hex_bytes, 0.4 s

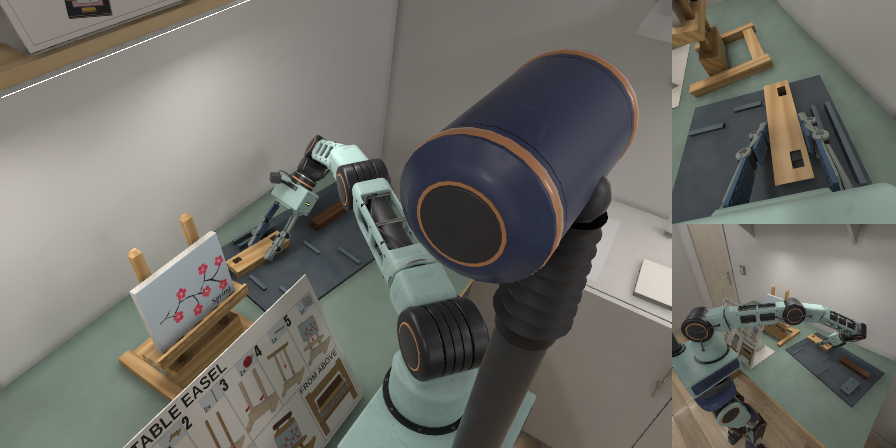R -151 965 1014, -51 69 -51, -72 -1 70, 49. Base. Camera 1003, 2 66 75, 100 -4 0

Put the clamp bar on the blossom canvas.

8CB7FF7598017FD7ECB63800800800
